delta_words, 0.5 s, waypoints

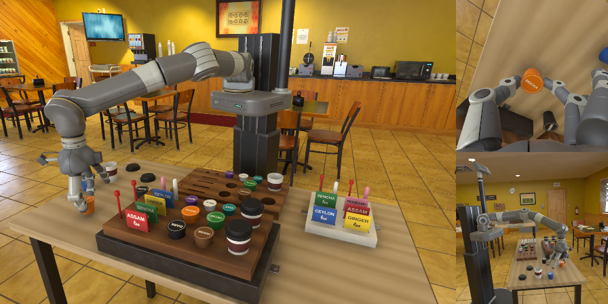R -427 427 700, 0 100 0, -15 0 99, 38, tips 0 -32 176, 30 115 164, 0 29 178, -30 115 164. Base. Camera 478, 0 36 93, 100 -1 0

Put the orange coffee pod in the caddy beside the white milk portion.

R right 58 up 61 away 19 ccw 13 close 15t500504499i500491506m500494498r500491506 B500500500
